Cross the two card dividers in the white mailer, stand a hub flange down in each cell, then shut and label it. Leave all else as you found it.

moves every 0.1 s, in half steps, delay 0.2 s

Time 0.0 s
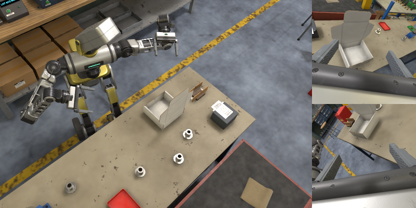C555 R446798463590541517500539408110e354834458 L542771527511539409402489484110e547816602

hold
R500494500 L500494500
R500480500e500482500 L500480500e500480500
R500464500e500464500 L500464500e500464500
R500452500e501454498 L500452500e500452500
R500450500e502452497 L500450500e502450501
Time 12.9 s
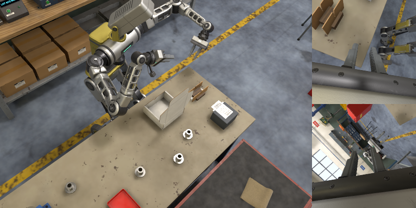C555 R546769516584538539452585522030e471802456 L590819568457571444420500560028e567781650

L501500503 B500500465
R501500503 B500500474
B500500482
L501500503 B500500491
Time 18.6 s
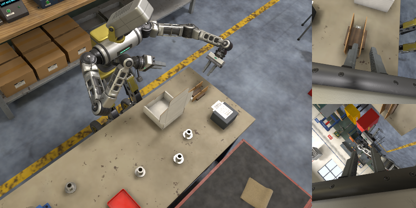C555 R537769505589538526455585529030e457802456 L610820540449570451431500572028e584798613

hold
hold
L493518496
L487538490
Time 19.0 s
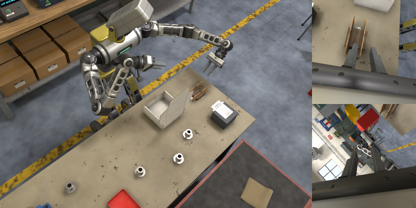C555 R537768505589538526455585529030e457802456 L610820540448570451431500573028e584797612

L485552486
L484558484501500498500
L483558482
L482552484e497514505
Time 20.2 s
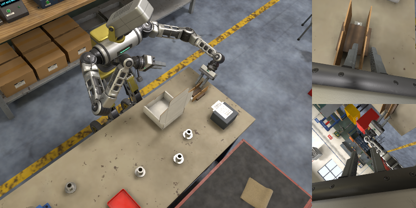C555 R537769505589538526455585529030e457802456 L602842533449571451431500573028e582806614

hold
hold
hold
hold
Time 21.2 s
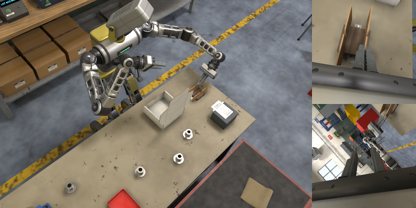C555 R537768505589538526455585529030e457802456 L602835533449571451430499572002e583803614

L491462495505476526500
L489466496504474528500
L489468496506474529500
L485468493506474529500
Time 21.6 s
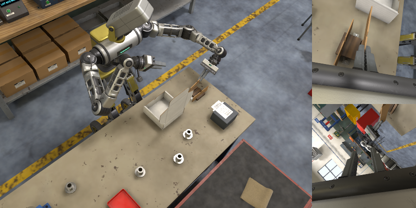C555 R537769505589538526455585529030e457802456 L600826532446563445421484559002e583802616

L484468492504474528500
L481468493505474526500
L481468493505474526500
L481470493505478526500
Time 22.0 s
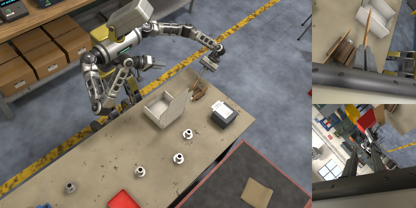C555 R537769505589538527455585529030e457802456 L597820531445555437417467544002e582802620

L481472493504480524500
L479472492504478524500
L477472491504476524500
L476470490505476526500
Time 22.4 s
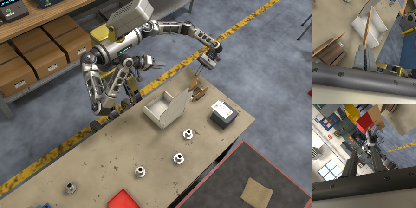C555 R537769505589538527455585529030e457802456 L593813529447547429419448526002e580801627

L473470491504476528500
L471470490504474528500
L469470489505474526500
L471470487507474527500
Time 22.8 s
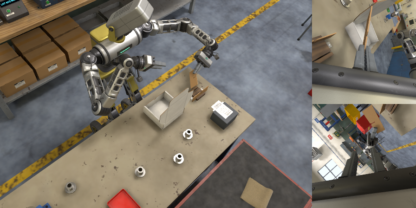C555 R537769505589538527455585529030e457802456 L588807527451540423426434512002e579799631

L471470487506474529500
L468470488504474528500
L468468488504474528500
L469468486507474527500
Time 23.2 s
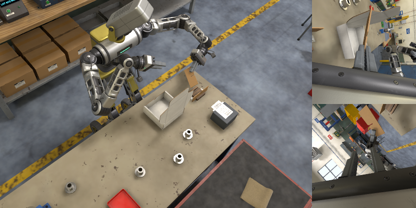C555 R537769505589538527455585529030e457802456 L582801525460535415440420495002e577797636

L469470486507474527500
L467472485504474528500
L466472487504474528500
L469472486506474529500
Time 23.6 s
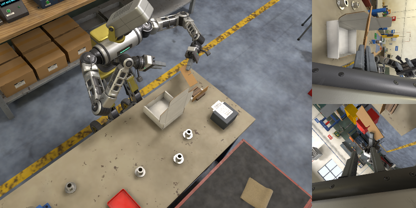C555 R537769505589538526455585529030e457802456 L575794522470532410460410482002e575794640

L469470486506474529500
L468472483506474529500
L470472484506474529500
L470472484506474529500
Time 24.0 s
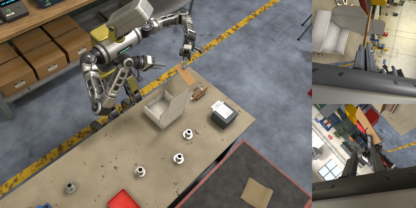C555 R537769505589538526455585529030e457802456 L567787519483530406486405472002e576791639

L472474485506472529500
L472474485506472529500e515478467
L473472483506474529500e517476456
L473472483506474529500e517474452
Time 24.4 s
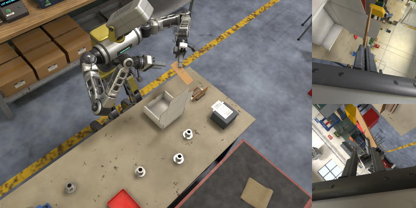C555 R537768505589538526455585529030e457802456 L560781515495532405511406468002e578787633

L474474485506474529500
L477478488503476525500
L480482490502482520500
L490490494503490511500
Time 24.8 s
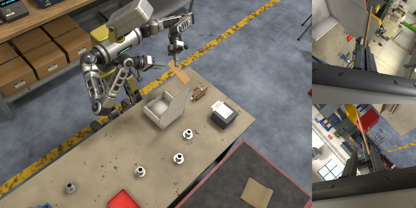C555 R537769505589538526455585529030e457803456 L555776512505535407533411468002e581783625

hold
hold
hold
R518508501500502500500
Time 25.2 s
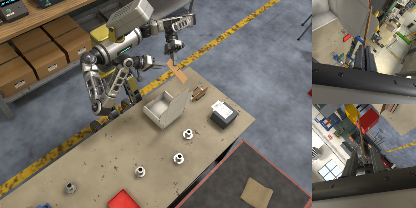C555 R537768505589538526455585529030e457802456 L553774511510538408544415470002e582780619

R537516501
R549522504500502500500
R549520504500504500500
R539516505
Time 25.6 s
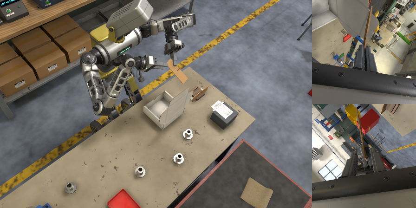C555 R541770505589538526455585529030e459803457 L553774511509538408544415470002e582780619

R526512507
R514506504
hold
R500500500
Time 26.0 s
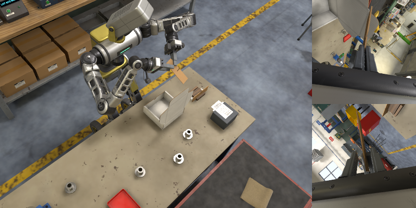C555 R549774507589538524456585530030e464805459 L553774511509538408544415470002e582780619

R500500500500500500470
hold
hold
hold
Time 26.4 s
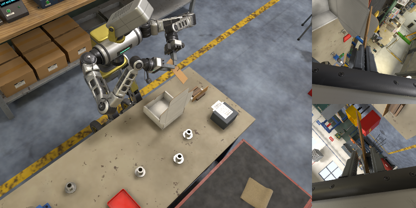C555 R550774507589538524456585530003e464805459 L553774511509538408544415470002e582780619

hold
hold
L500500500500500500526
hold
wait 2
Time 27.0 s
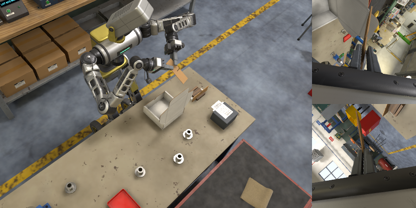C555 R550774507589538524456585530002e464805459 L553774511509537408544415470028e582780619

L498496511
L497488533
L495482544499504495500
L496484537497512486500
L500492523496520479500
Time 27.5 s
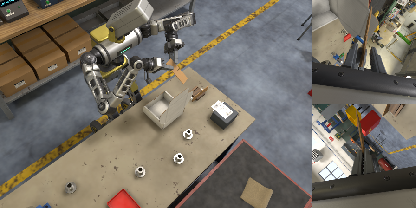C555 R550774507589538524456585530002e464805459 L552772515509537408543415470028e581780625

L503500514495526474500
R497506498495498501500 L507502509493528473500
R490514494484496507500 L509506508493526473500
R486524489475496511500 L512510507496526472500
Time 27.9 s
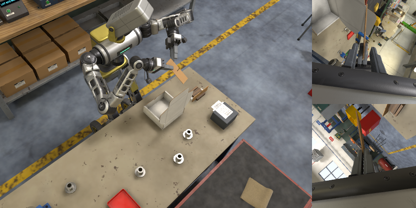C555 R550774507589538524456585530002e463805459 L552771520501533406524408468028e578783633

R484528488470494515500 L515514509496526472500
R484528488470494515500 L518516509494528471500
R484524488472494511500 L521518508494528471500
R486524489472494511500 L522520506494526471500
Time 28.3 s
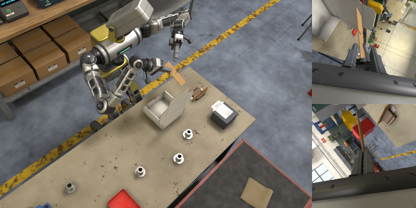C555 R547779504585549520448584512002e462801457 L555773522489531405499405469028e576787639

R485528486471496513500 L525522506494526471500
R485526486471496513500 L526524507494528471500
R484524488473494514500 L528526508494528471500
R484524488473494514500 L528526508494526471500
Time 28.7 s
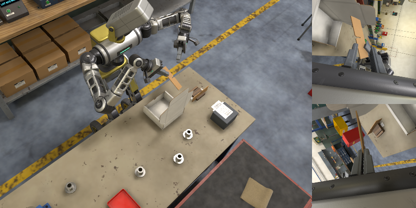C555 R544784502580559512441581495002e460798456 L559777523478530407477406475028e575789640

R485524486472496511500 L530528509493526470500
R485524486472496511500 L531530507495528469500
R485524486471494513500 L534532506495528469500
R485524486473494514500 L535532505494526471500
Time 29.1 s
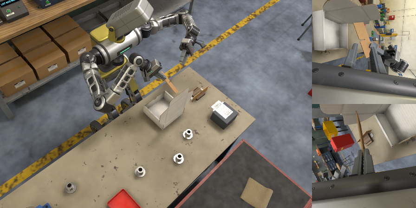C555 R540790499573568501434571475002e459793456 L567784525465532412451413488028e575792639

R484522488474496512500 L536534506494526471500
R484522488474496512500 L536536506494526471500e511506478
R483524485471494513500 L538538507494526471500
R483524485471494513500 L538538507494526471500
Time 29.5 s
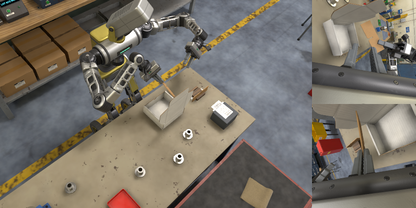C555 R537795496566574489429558459002e459790456 L574790526456537418433426502028e577794635

R485522486472496511500 L541538506494526471500
R487520487474496512500e499474502 L544540505494526471500
R485520486471494513500e493462500 L544542505496526472500
R483522485471494513500e493466500 L545542504496526472500
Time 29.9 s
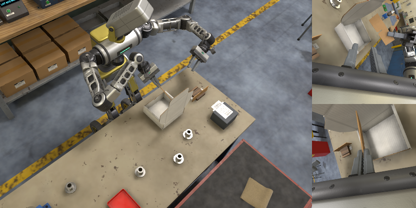C555 R533800493560576476426541446002e459787456 L583799527449544426421442520028e580797629

R485520486474494512500e496472502 L545542504494528471500
R485522486473494514500e496468502 L543540502495526474500
R483522485468494514500e497460505 L538536502496520476500
R483520485469496512500e499456509 L534532502496518479500
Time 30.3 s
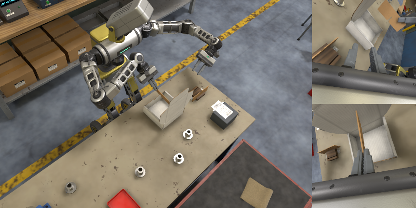C555 R530804490554575463426522436002e458780456 L592808528445552435417460538028e582798620

R486518489477496512500e500468507 L536532503496518479500
R491512492486496508500e501484505 L541536501496520476500
R495506497493498503500 L547542503495524474500
R498500499497500501500 L551548500495526474500
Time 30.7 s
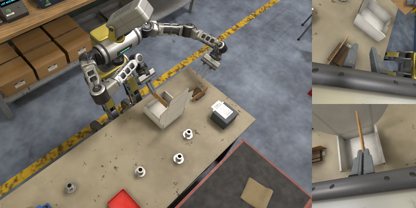C555 R527808488549572451427503432002e457774457 L599814529445558440418472549028e583799615

L554550500496526472500
R502500501 L549544499495524474500
L542536500496520476500
L529526501498512485500
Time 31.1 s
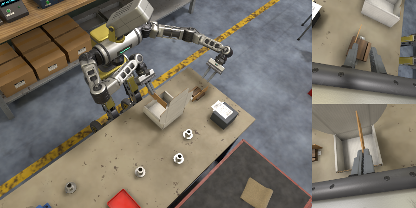C555 R527808487549571449427500431002e458773457 L611825529446567449426492567028e584798600

L513512501500506493500
hold
hold
hold
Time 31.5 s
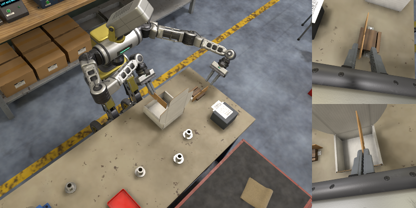C555 R527808487549571449427500431002e458773457 L616829529448571452431499573028e584797595

L494516494
L488532488
L485538486
L485536486
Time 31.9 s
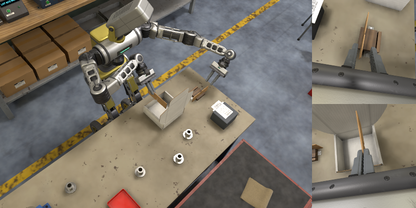C555 R527808487549571449428500431002e458773457 L615831528449571452431500573028e584799595

L487532487
L488526488
L490522489
L492518490
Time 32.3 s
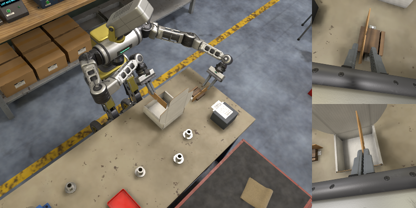C555 R527808487549571449428500431002e458773457 L612838525449571452431499573028e583803596

L494512494
hold
hold
L500498500500500500472
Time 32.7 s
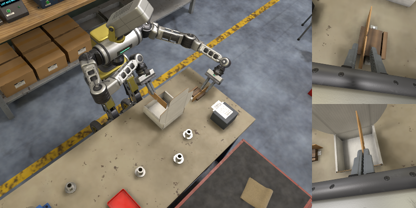C555 R527808487549571449427500431002e458773457 L611842524449571452431500573028e583804596

hold
L500500500
hold
hold
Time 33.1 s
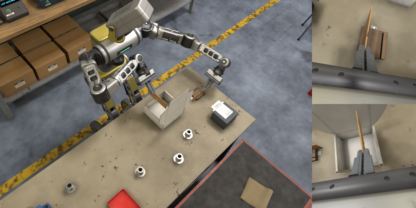C555 R527808487549571449428500431002e458773457 L610842524449571452431500573002e583804596

hold
L500476500
L500454500
L497446501
L495452501
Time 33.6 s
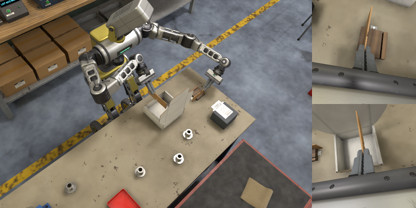C555 R527809487549571449428500431002e458773457 L611839524449571452431499573002e583802597

L491454499
L481454496
L458450489
L435448477
